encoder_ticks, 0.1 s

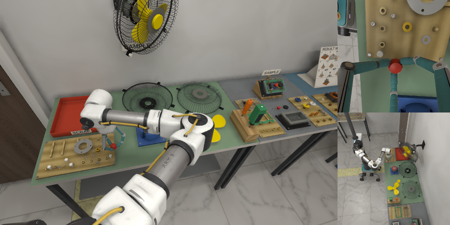R joints 81 44 -92 121 79 -87 94, 502 -129 856, -1 0 -100, 95 -30 0, 24, tips 0 -15 199, 18 11 199, -17 10 199. Torso joints 348. Base. Camera 9 -314 1601, 69 -10 -72, -9 -99 6
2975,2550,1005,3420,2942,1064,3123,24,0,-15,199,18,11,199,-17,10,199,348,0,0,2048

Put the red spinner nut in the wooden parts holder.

2946,2503,999,3385,2911,1080,3210,9,0,-4,195,3,2,194,-1,2,193,348,0,0,2048
